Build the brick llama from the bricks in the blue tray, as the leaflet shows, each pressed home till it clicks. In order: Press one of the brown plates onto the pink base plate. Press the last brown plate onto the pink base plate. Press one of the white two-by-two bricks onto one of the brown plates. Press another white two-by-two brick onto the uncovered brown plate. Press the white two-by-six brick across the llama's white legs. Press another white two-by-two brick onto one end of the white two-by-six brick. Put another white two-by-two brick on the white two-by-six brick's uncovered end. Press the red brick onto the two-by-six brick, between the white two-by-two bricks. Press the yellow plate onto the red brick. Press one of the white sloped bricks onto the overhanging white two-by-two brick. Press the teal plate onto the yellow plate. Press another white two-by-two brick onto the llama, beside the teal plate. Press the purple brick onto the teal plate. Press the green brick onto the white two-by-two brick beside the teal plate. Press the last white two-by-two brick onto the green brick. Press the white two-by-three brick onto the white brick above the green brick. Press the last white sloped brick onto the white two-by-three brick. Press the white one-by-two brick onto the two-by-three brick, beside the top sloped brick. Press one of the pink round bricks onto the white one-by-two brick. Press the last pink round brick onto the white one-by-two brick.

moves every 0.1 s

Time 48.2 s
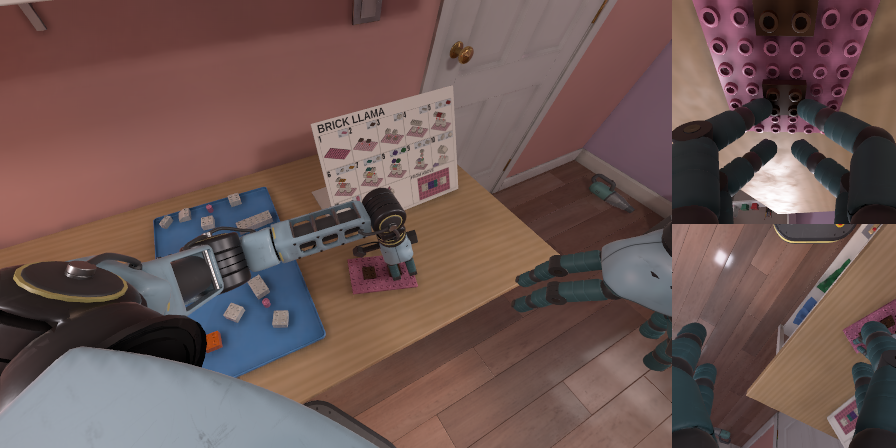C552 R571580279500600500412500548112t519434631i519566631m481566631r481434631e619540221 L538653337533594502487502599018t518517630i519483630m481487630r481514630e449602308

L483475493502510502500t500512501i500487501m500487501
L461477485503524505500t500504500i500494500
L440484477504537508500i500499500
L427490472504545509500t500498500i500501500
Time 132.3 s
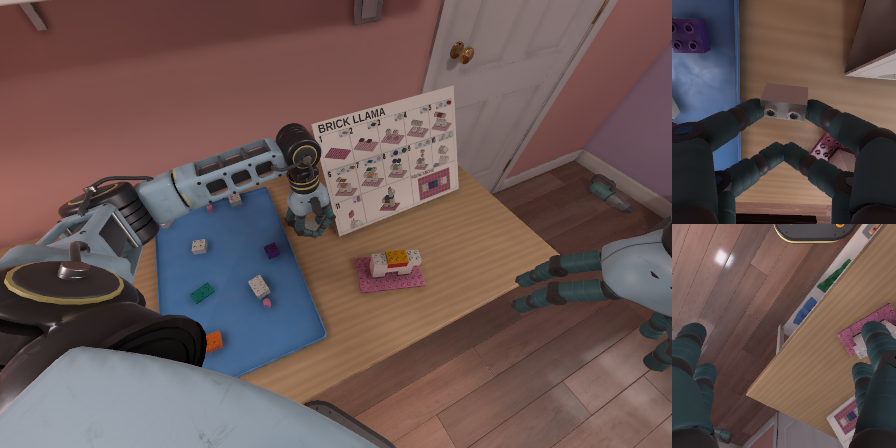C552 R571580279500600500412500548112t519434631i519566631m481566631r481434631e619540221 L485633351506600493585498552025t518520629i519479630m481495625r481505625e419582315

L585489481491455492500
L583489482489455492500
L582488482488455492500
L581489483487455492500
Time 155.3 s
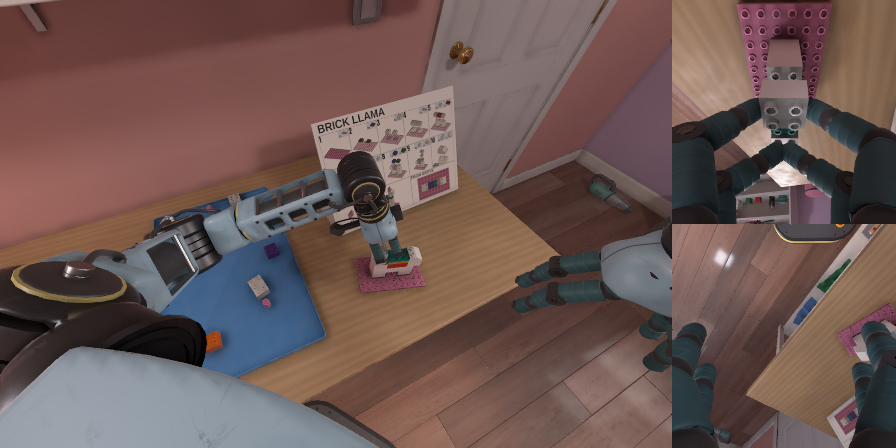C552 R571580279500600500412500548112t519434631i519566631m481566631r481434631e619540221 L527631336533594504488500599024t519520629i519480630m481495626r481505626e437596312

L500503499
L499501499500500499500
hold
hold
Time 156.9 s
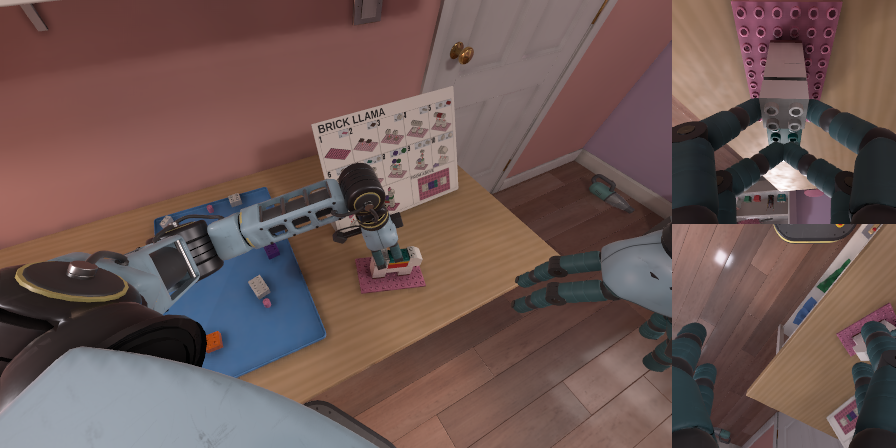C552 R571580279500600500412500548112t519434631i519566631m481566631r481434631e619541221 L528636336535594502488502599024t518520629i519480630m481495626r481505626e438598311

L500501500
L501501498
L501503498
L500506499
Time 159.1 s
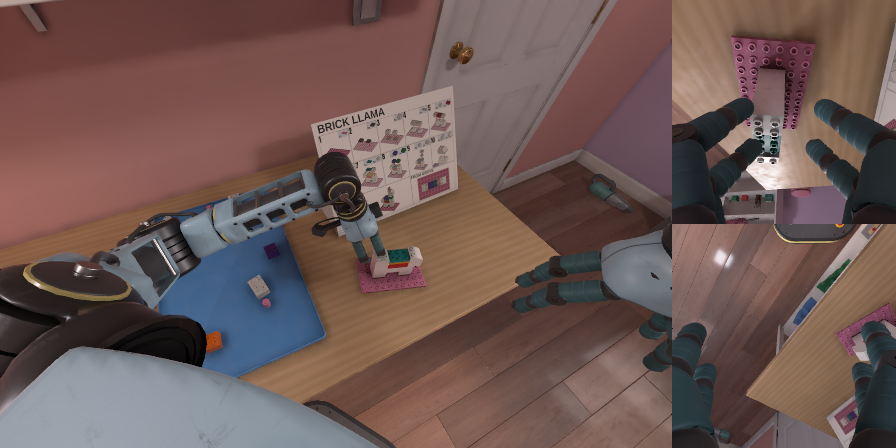C552 R571580279500600500412500548112t519434631i519566631m481566631r481434631e619541221 L514632339534594506479502598043t518530631i519470631m481473631r481527631e426595309

L421510518500487501500
L420512518501487501500m500499500
L420512518501486501500m500499500r500501500
L421512517501486501500
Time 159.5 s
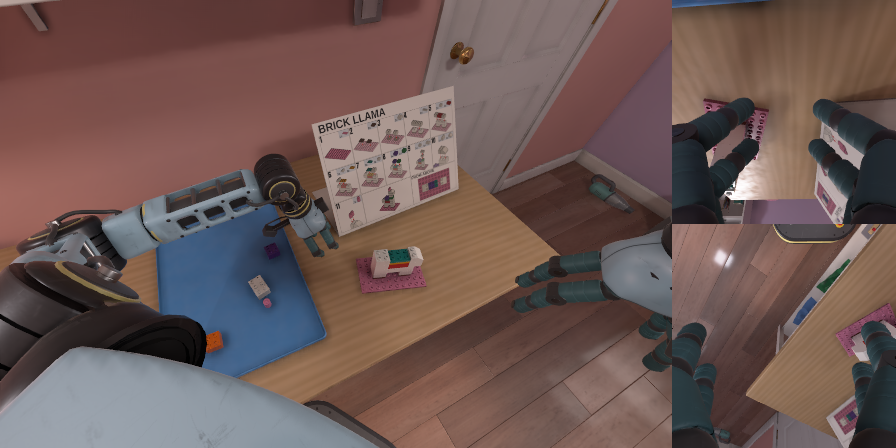C552 R571580279500600500412500548112t519434631i519566631m481566631r481434631e619541221 L488636346532594511464501593042t518529631i519470631m481471631r481529631e404584301

L423512516500487501500
L430513515501489500500
L449514511501492500500
L469515507501495500500
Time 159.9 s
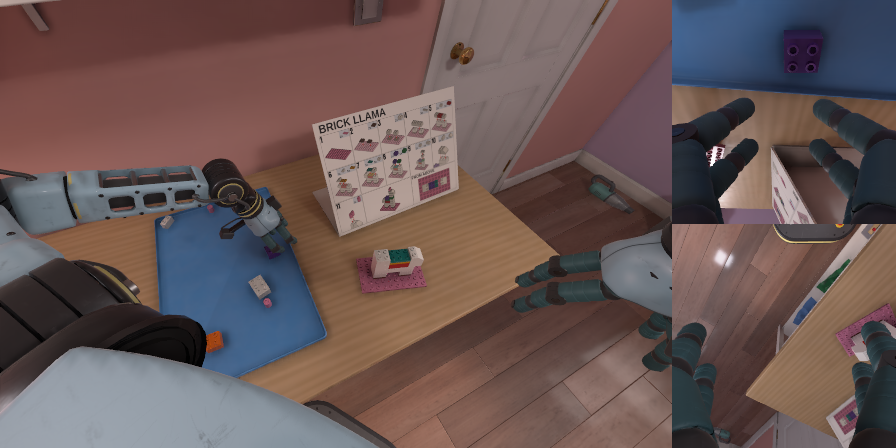C552 R571580279500600500412500548112t519434631i519566631m481566631r481434631e619541222 L464641351530594516452500587042t518529631i519470631m481471631r481529631e392558299

L485511503
hold
hold
L499500498
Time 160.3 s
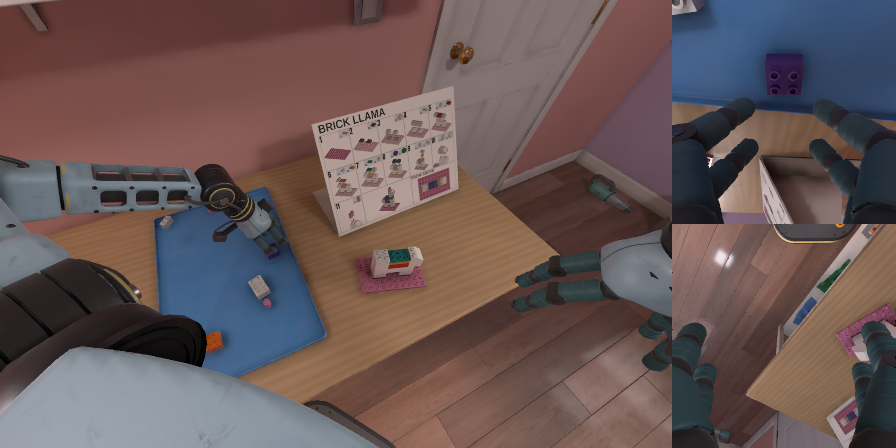C552 R571580279500600500412500548112t519434631i519566631m481566631r481434631e619541221 L460644352530594517450500586042t518529631i519470631m481471631r481529631e392554300

hold
hold
hold
L499508499
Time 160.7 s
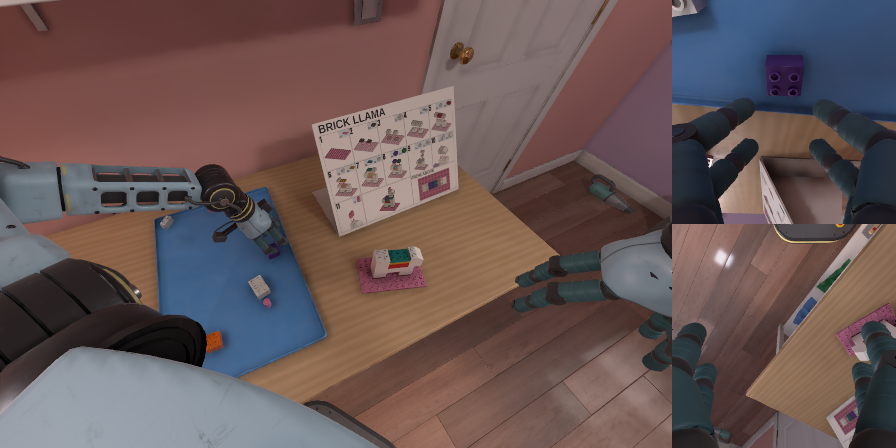C552 R571580279500600500412500548112t519434631i519566631m481566631r481434631e619541221 L460644352530594517450500586042t518529631i519470631m481471631r481529631e392555300

L499517499500501500500
L500522498
L501522498500501500500
L501517498
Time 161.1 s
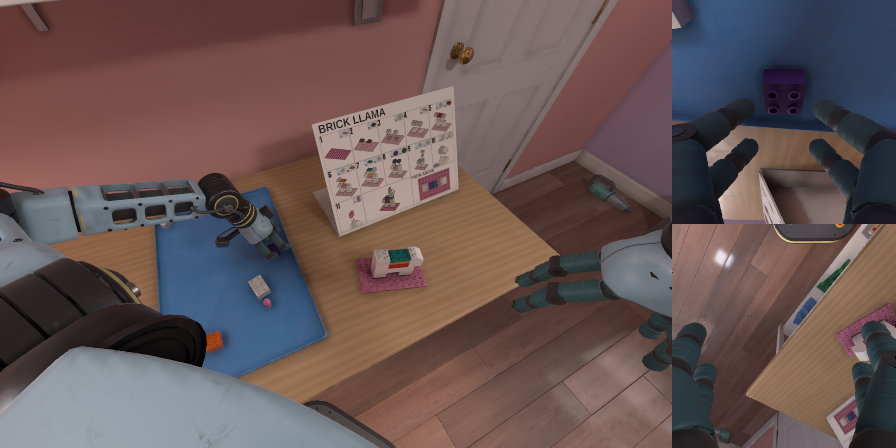C552 R571580279500600500412500548112t519434631i519566631m481566631r481434631e619541221 L460650352530594517450501587042t518529631i519470631m481471631r481529631e392566297

L500511498t500495500i500506500m500505500r500494500
Lt500498500i500504499m500503500r500496499
Lt500489497i500517495m500517496r500482495
L500500499t500496500i500505500m500504500r500495500
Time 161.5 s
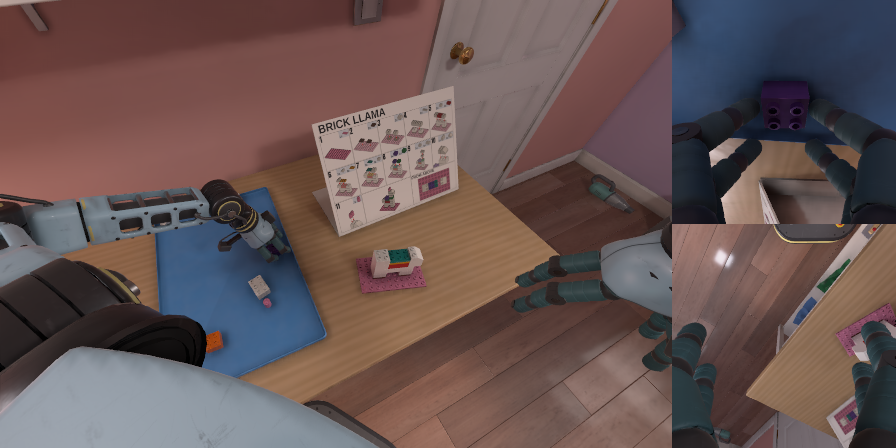C552 R571580279500600500412500548112t519434631i519566631m481566631r481434631e619541221 L460653352530594516451500587036t518526631i519474631m481474631r481526631e392569296

Lt500496501i500503501m500503501r500497501
Lt500501501i500500501m500499501r500502501
Lt500490497i500517495m500516495r500485495
Lt500480491i500532485m500531485r500470485
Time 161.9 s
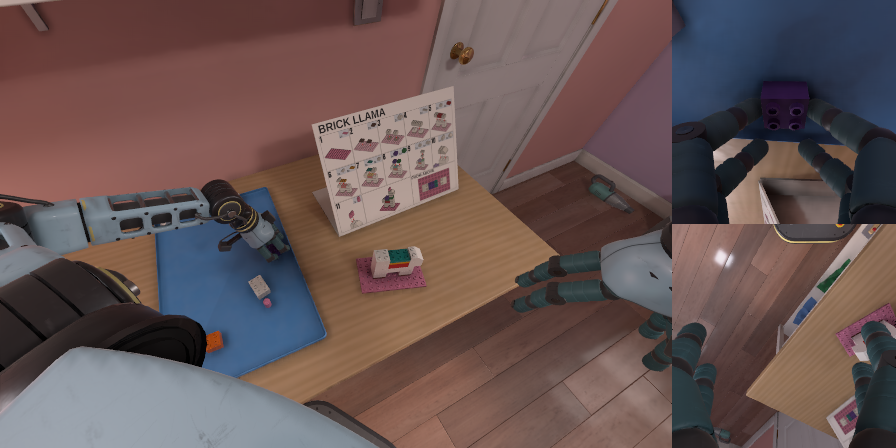C552 R571580279500600500412500548112t519434631i519566631m481566631r481434631e619541222 L460653352530594517451500587028t518523631i519479631m481482630r481518630e392570296

L500497499t500475489i500537479m500535480r500465480
L499486499m500523485r500476485
L503473499t500474489i500539477m500522486r500477486
L522465495500503501500r500478486
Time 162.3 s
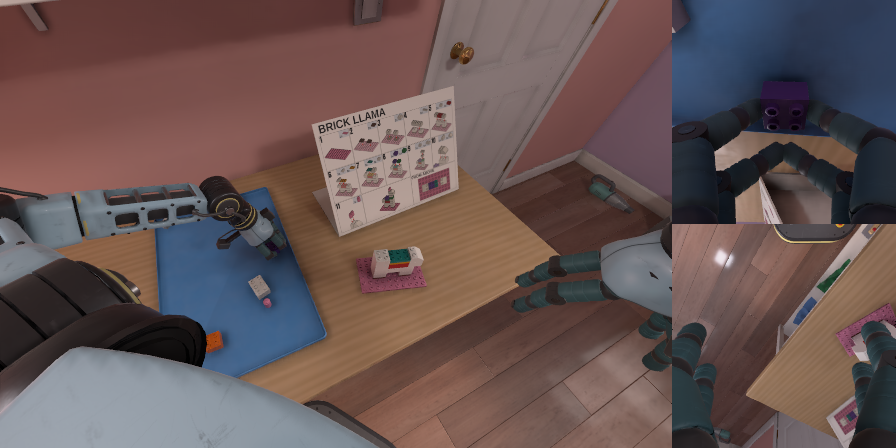C552 R571580279500600500412500548112t519434631i519566631m481566631r481434631e619541221 L460649352530594517451500587025t518521630i519480630m481495625r481505625e392565297

L544463491500507501500
L563467487500509500500
L574472486500511500500
L579476485500512500500
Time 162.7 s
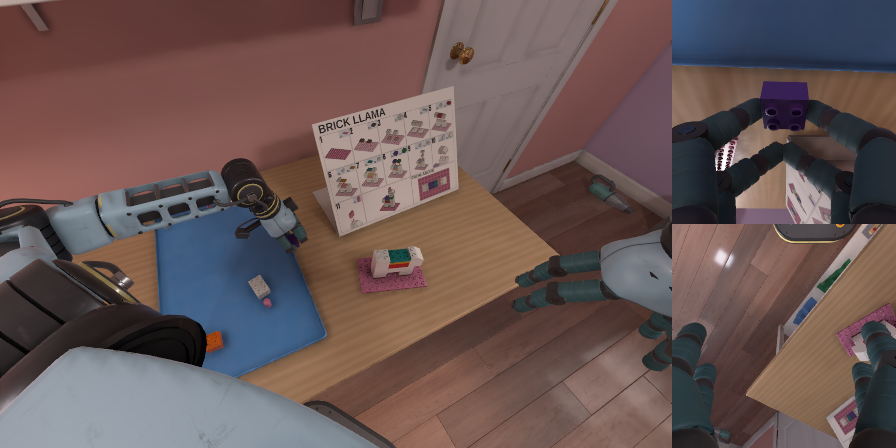C552 R571580279500600500412500548112t519434631i519566631m481566631r481434631e619541222 L478639349530594514458500591025t518521630i519480630m481495626r481505625e398578299

L582478484500512500500
L582479484501512500500
L581479483501512499500
L580479484501512499500
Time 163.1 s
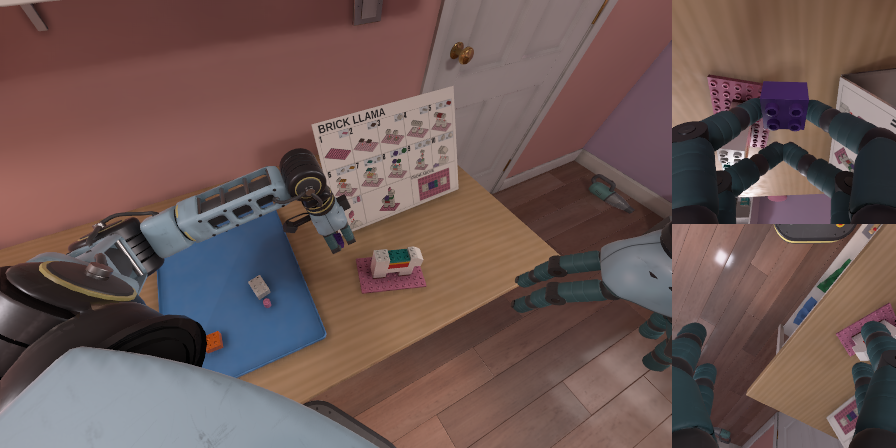C552 R571580279500600500412500548112t519434631i519566631m481566631r481434631e619541221 L505632344532594509471500596025t518521630i519480630m481495626r481505626e419593307

L579479484500511499500
L576481484500511499500
L570485485501510499500
L552496488501508499500
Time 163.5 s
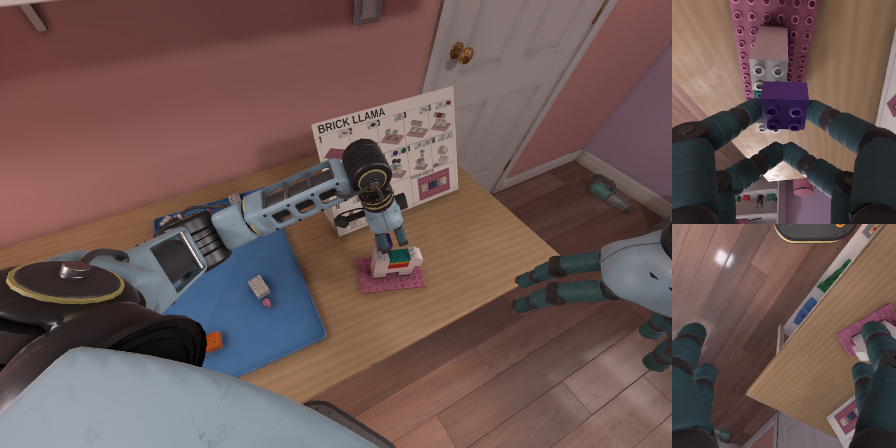C552 R571580279500600500412500548112t519434631i519566631m481566631r481434631e619541221 L531626339533594505484500599025t518521630i519480630m481495626r481505626e443596314

L531507492
L513510496
hold
hold
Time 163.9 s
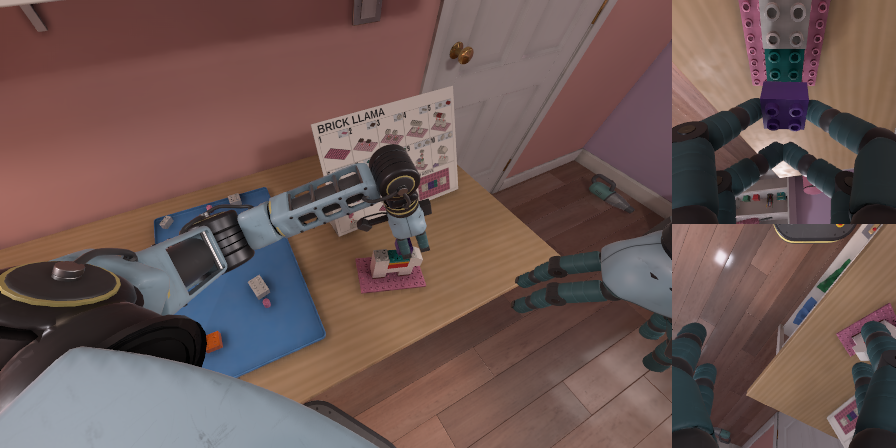C552 R571580279500600500412500548112t519434631i519566631m481566631r481434631e619541221 L540628337533594504488500599025t518521630i519480630m481495626r481505626e450596314

L499501500500500499500
hold
hold
L498500499498500499500
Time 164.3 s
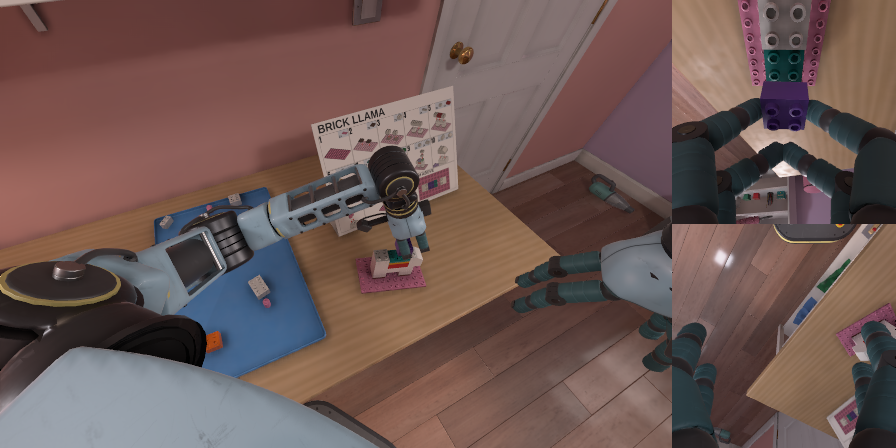C552 R571580279500600500412500548112t519434631i519566631m481566631r481434631e619541221 L540628337534594504488500599025t518521630i519480630m481495626r481505626e450596314

L497500499497500499500
L498505499497500499500
L498510499t501475489i500540476m500523485
L499512499499500500500
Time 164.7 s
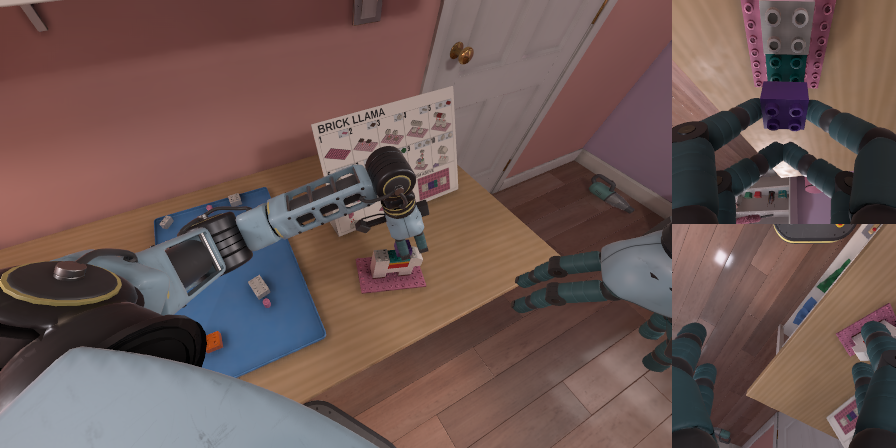C552 R571580279500600500412500548112t519434631i519566631m481566631r481434631e619541221 L539630337535594501488503599025t518521630i519480630m481495626r481505626e450596313

L500510499
L501506500
L501504501
L500502500
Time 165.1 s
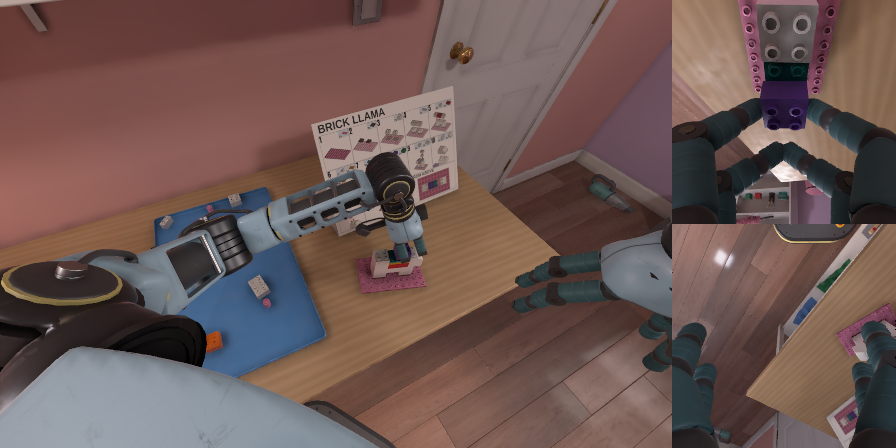C552 R571580279500600500412500548112t519434631i519566631m481566631r481434631e619541221 L540633337535594501488504599025t519521630i519480630m481495626r481505626e450597313

L500501498
L500500498
L500501500
L500501500
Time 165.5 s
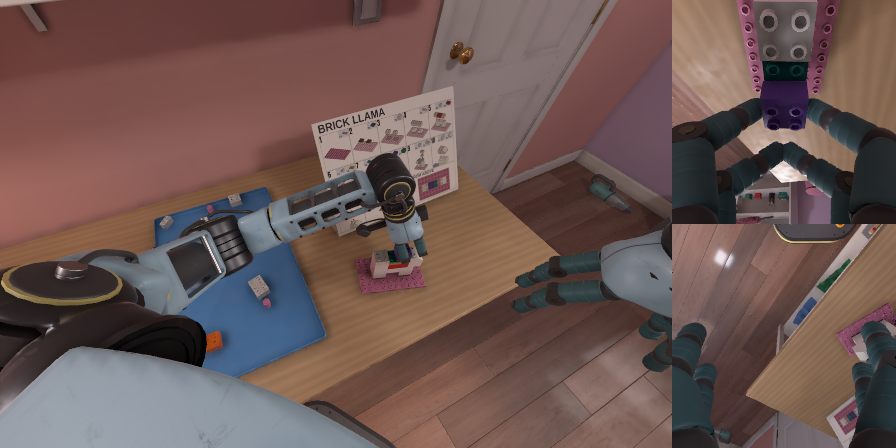C552 R571580279500600500412500548112t519434631i519566631m481566631r481434631e619541221 L540633337535594501488504599025t519521630i519480630m481495626r481505626e450597313

L500501498
L500503498
L500506499
L500509500
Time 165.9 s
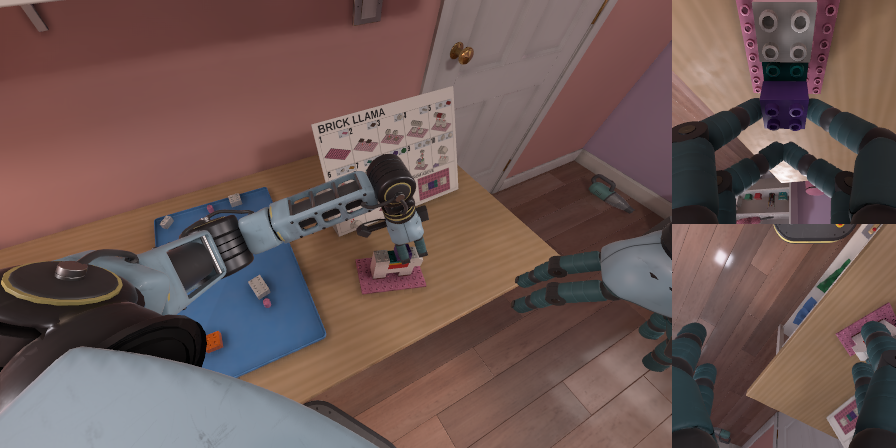C552 R571580279500600500412500548112t519434631i519566631m481566631r481434631e619541221 L540633337535594501488503599024t519521630i519480630m481495626r481505626e450597313

L501511500
hold
L501508500
hold
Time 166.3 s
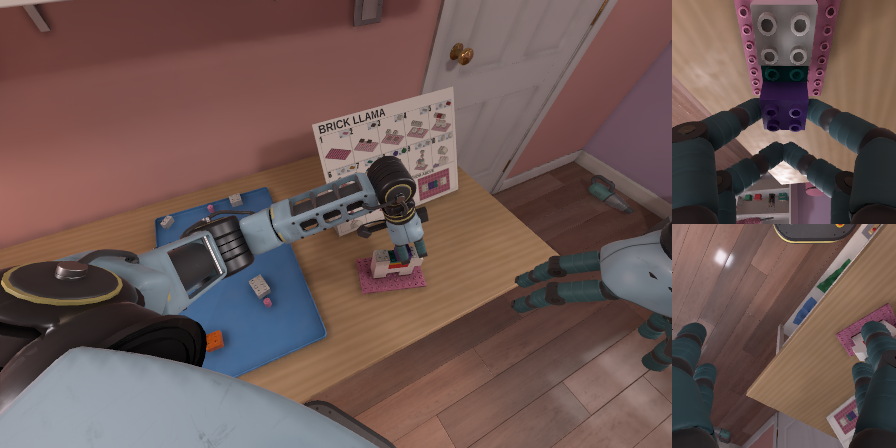C552 R571580279500600500412500548112t519434631i519566631m481566631r481434631e619541222 L540634338534594501488503599024t519520630i519480630m481495626r481505626e451597313

Lt500474489i500539478
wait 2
L500504499t500487496i500522492m500512494r500488494
L500500499500500500500t500501500i500501500m500499500r500499500
L500500499t500502500i500498500m500498500r500502500
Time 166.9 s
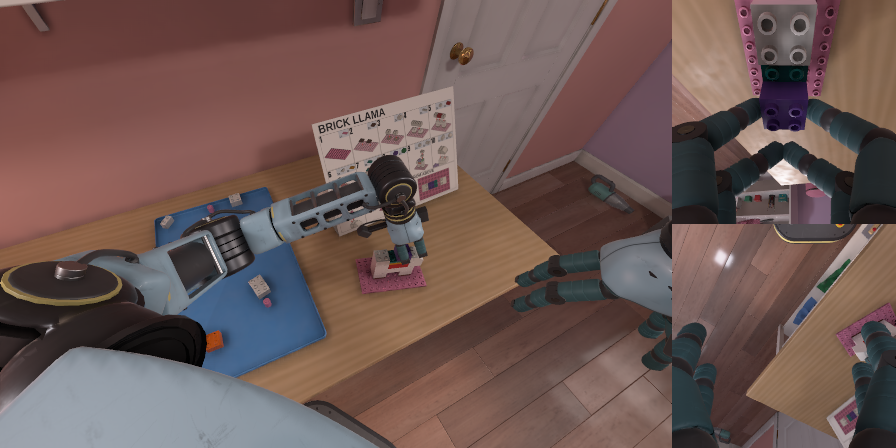C552 R571580279500600500412500548112t519434631i519566631m481566631r481434631e619541222 L540634337534594501488503599027t519522630i519478631m481493627r481506626e451597313

L499498499t500504500i500496500m500496500r500504500
L496487497501502500500t500508501i500492500m500486502r500515502
L488477495502507501500t500510501i500491500m500483503r500518503
L465479488505522506500t500505501i500495500m500483504r500517504
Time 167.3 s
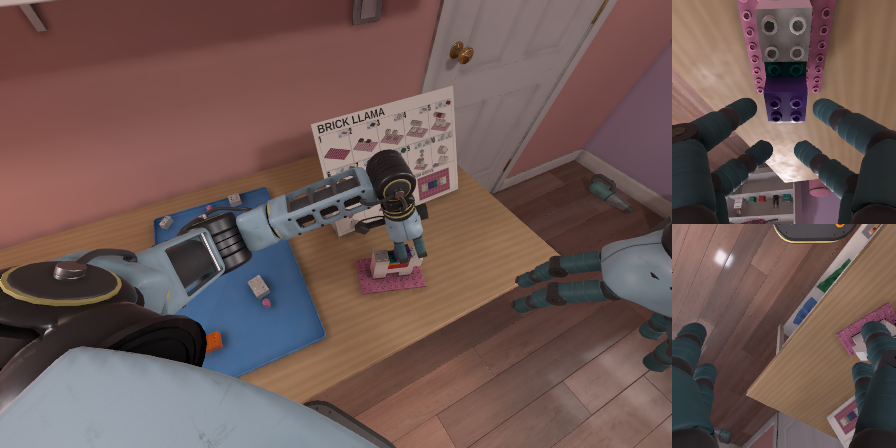C552 R571580279500600500412500548112t519434631i519566631m481566631r481434631e619541221 L538630336533594501493502600043t519530631i519471631m481480629r481519629e449596314

L441489481507537510500t500501501m500488503r500512503
L422500476507548513500r500507502
L414507474505553513500t500499500m500496501r500504501e437483497
L411510472503555513500r500503500
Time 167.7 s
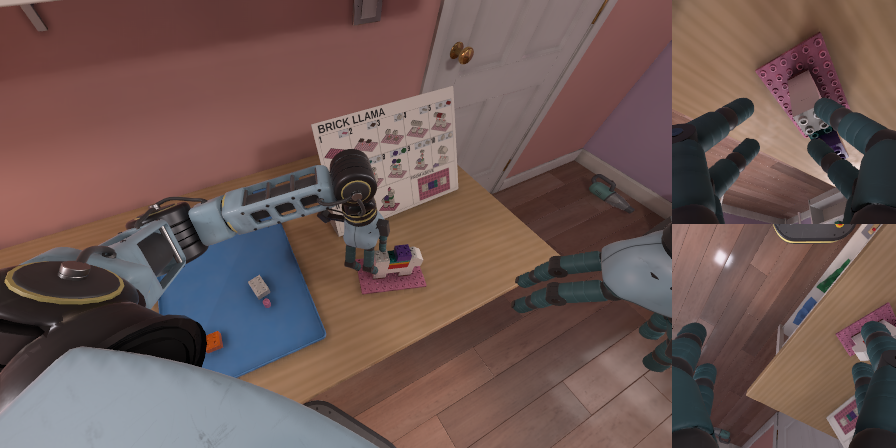C552 R571580279500600500412500548112t519434631i519566631m481566631r481434631e619541221 L516629329521598496538495592044t519530631i519470631m481472631r481528631e432592315

L410511471501556513500r500502500
L409510470498556512500
L409509469496556511500
L409509468493556510500
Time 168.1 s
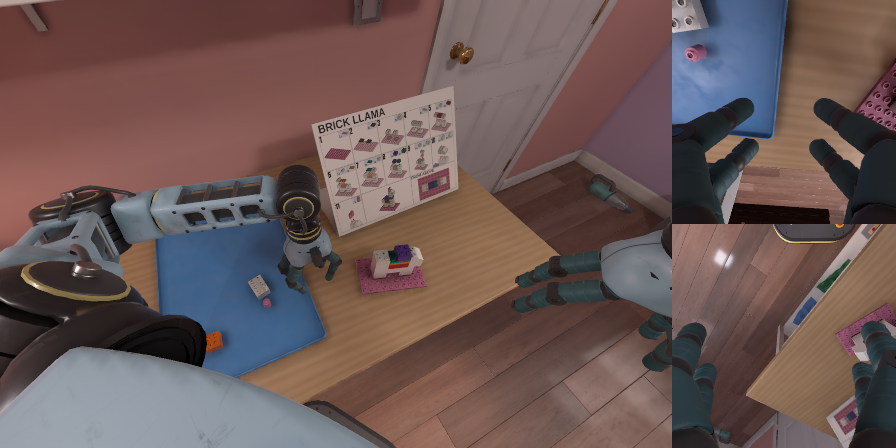C552 R571580279500600500412500548112t519434631i519566631m481566631r481434631e619541221 L482633318501599489590504543043t519530631i519470631m481471631r481529631e409580310

L409508467491555509500
L410507466488555508500
L411507465486554507500
L412506464483553506500
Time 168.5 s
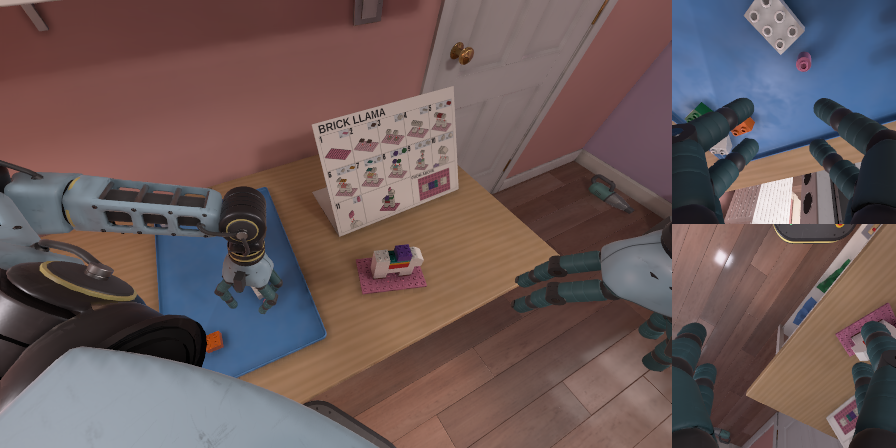C552 R571580279500600500412500548112t519434631i519566631m481566631r481434631e619541221 L452636307483597482597514480043t519530631i519470631m481471631r481529631e393558301

L413506464481553505500
L416506466479552504500
L423508469479549503500
L441512477483537502500
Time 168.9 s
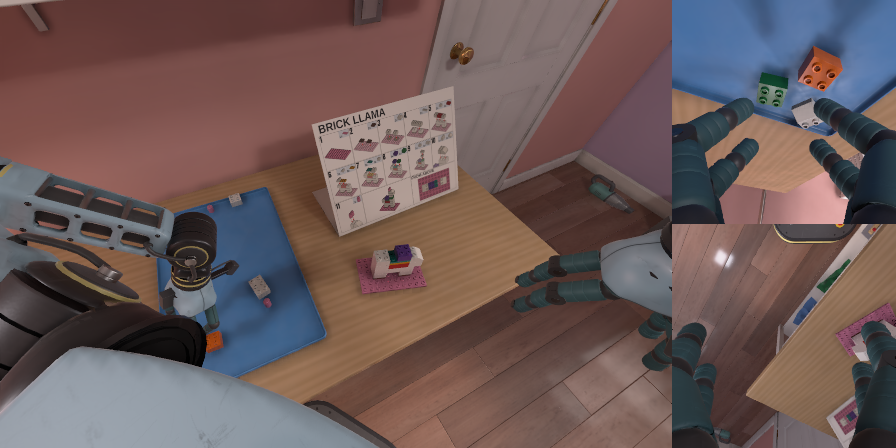C552 R571580279500600500412500548112t519434631i519566631m481566631r481434631e619541222 L424639296466591476568506427043t519530631i519470631m481471631r481529631e391537295

L461514484488525502500
L479512491493513501500
hold
hold
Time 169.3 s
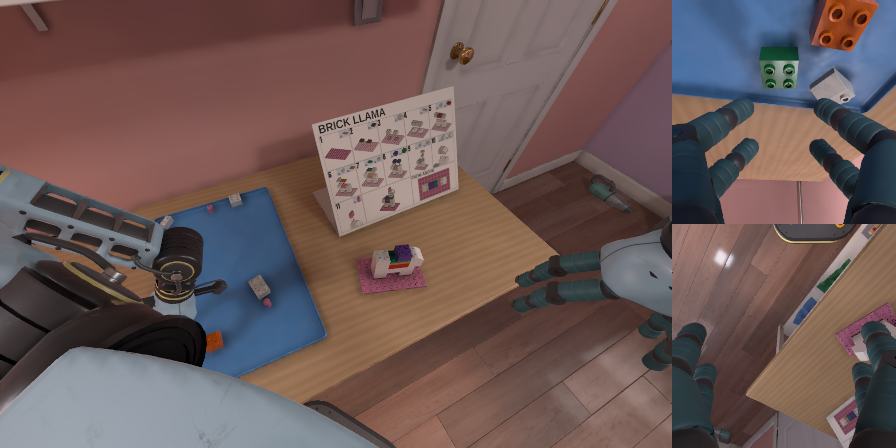C552 R571580279500600500412500548112t519434631i519566631m481566631r481434631e619541222 L417642293461588474555500417043t519530631i519470631m481471631r481529631e391535295

hold
hold
L499509500
L498518501
L498523501
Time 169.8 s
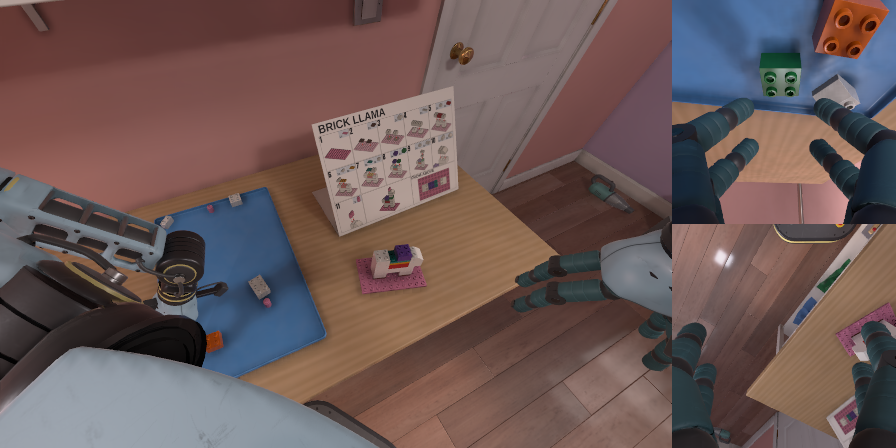C552 R571580279500600500412500548112t519434631i519566631m481566631r481434631e619541222 L416645294461588474555500417043t519530631i519470631m481471631r481529631e391538296

L499522500
L500516500
L500510499t500494500i500505500m500506500r500494500
L500505499t500497500i500503500m500504500r500497500
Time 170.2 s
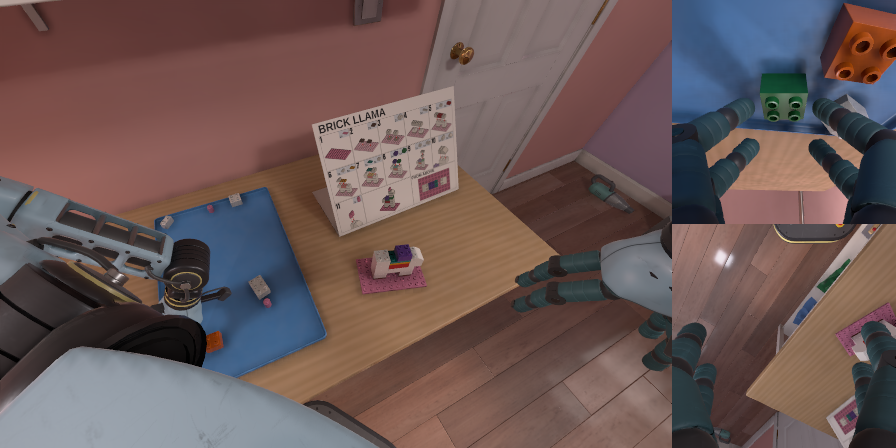C552 R571580279500600500412500548112t519434631i519566631m481566631r481434631e619541222 L416652294461588474555500417039t519527631i519472631m481473631r481527631e391544297

Lt500489497i500517496m500517495r500483496
Lt500495500i500504500m500505500r500495500
Li500504501m500504501r500496501
Lt500500501i500502501m500500501r500500501
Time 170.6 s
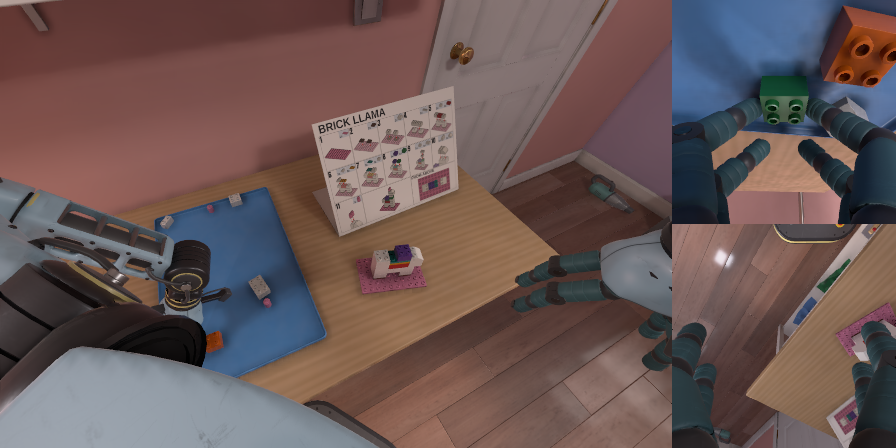C552 R571580279500600500412500548112t519434631i519566631m481566631r481434631e619541222 L416652294461588474555500417029t519522631i519477631m481481631r481520631e390544297

Lt500489497i500520494m500517494r500483494
Lt500479491i500533484m500531484r500469484
L500498499t500475488i500537479m500533480r500467480
L500486499t500473488i500539478m500524485r500476485
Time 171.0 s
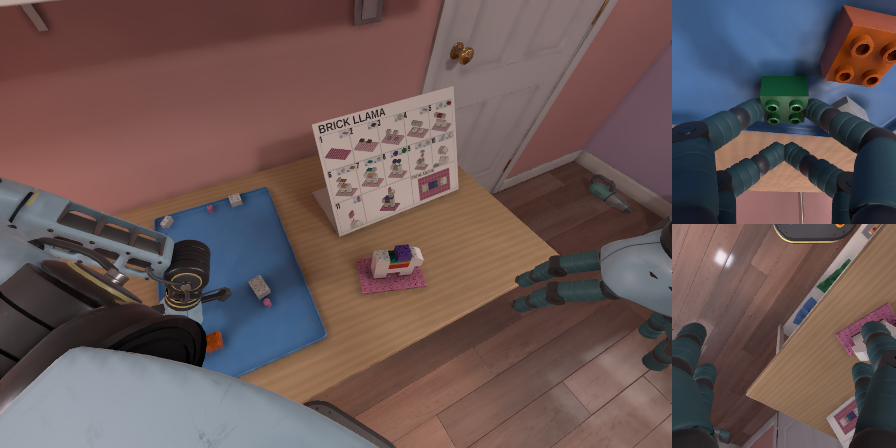C552 R571580279500600500412500548112t519434631i519566631m481566631r481434631e619541222 L416651294461588474555500417025t519520630i519479631m481495625r481505625e391544297

L504473501501497500500i500540477r500477486
L522466508508484499500
L543466516515468498500m500523485
L562473524520455496500
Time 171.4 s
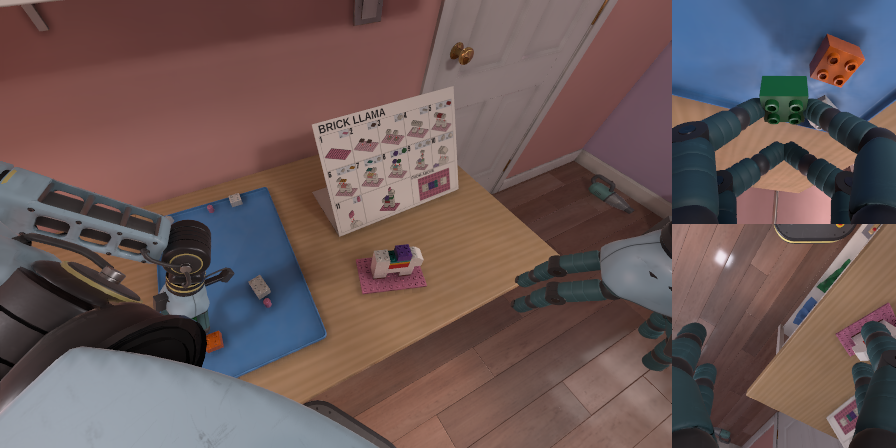C552 R571580279500600500412500548112t519434631i519566631m481566631r481434631e619541222 L425641298468592476572507431024t519520630i519480631m481495626r481505626e391537296

L572480528521449495500
L578484531519446493500
L580486533517444491500
L582486533514443490500
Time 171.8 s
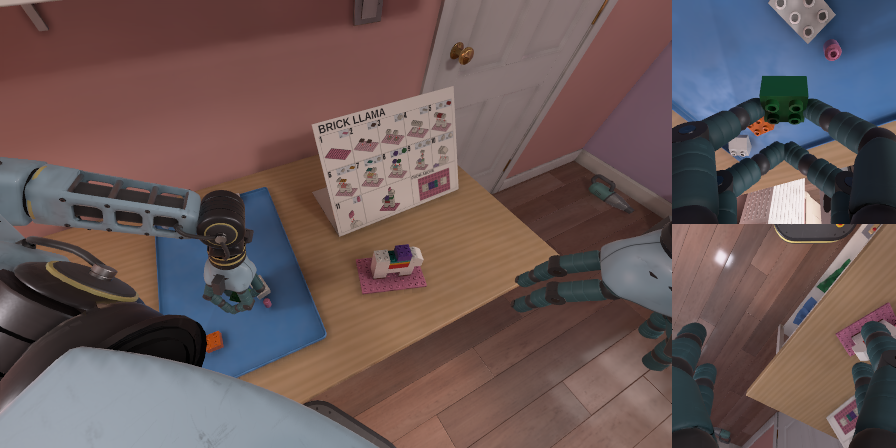C552 R571580279500600500412500548112t519434631i519566631m481566631r481434631e619541222 L451636309488598483599510489024t519520630i519480631m481495626r481505626e391547298

L584485532511442489500
L586484531507442488500
L586483530505442486500e535557524
L586482529501442485500e541552523
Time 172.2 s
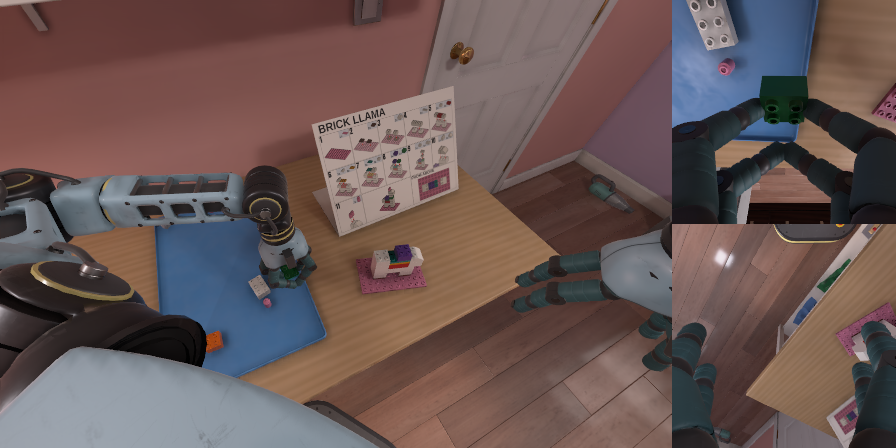C552 R571580279500600500412500548112t519434631i519566631m481566631r481434631e619541221 L480631320510599491584496554024t519520630i519480631m481495626r481505626e399568305

L586481527499442484500e547547522
L585481526495443483500
L584481525492444481500
L580483524489445480500
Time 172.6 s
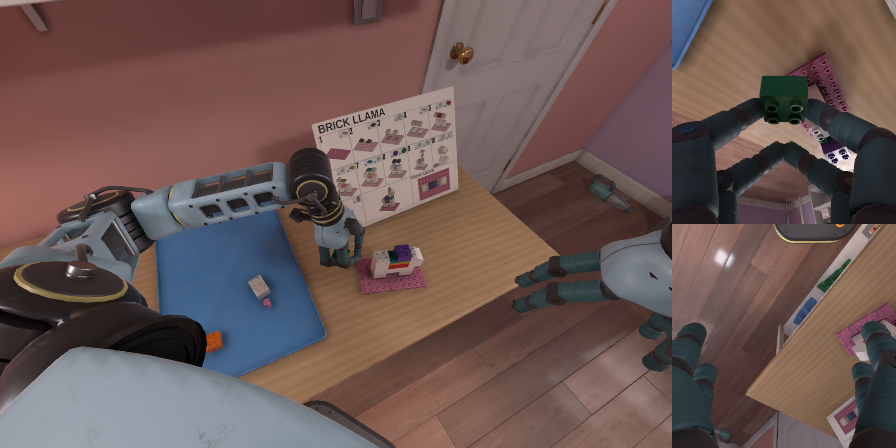C552 R571580279500600500412500548112t519434631i519566631m481566631r481434631e619541221 L508625329532595499532490594024t519520630i519480631m481495626r481505626e415583312

L574486522488449481500
L554497516490462485500
L534507510494476490500
L515510504497488494500
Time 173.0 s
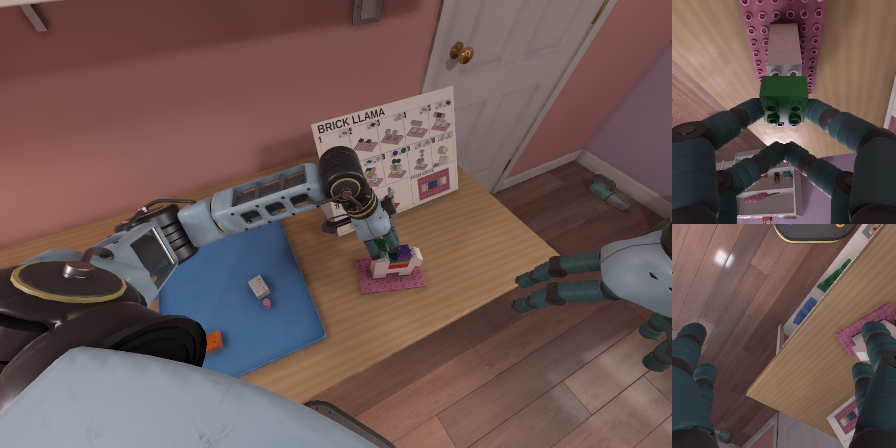C552 R571580279500600500412500548112t519434631i519566631m481566631r481434631e619541221 L526624335545589505490500599024t519520630i519480631m481495626r481505626e428592313

hold
hold
hold
hold
L501505499
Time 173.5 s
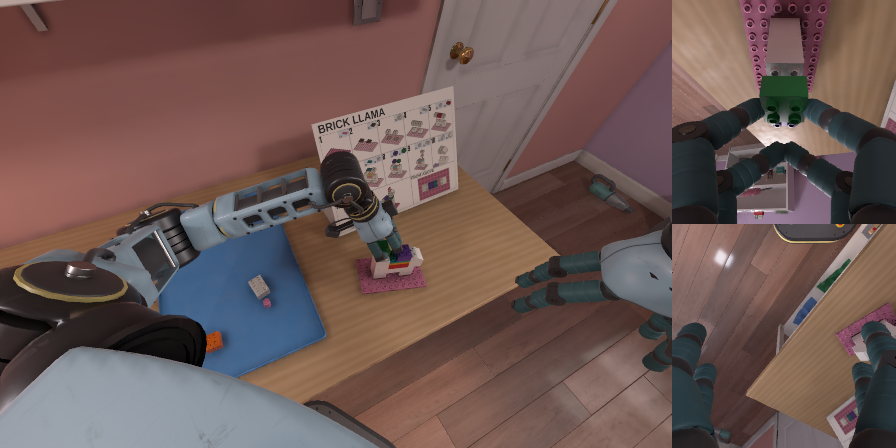C552 R571580279500600500412500548112t519434631i519566631m481566631r481434631e619541221 L527626335547588506487500599024t519520630i519480631m481495626r481505626e429593313

L502510499
L502512499
L502509500500500500500i500540476
L501506501
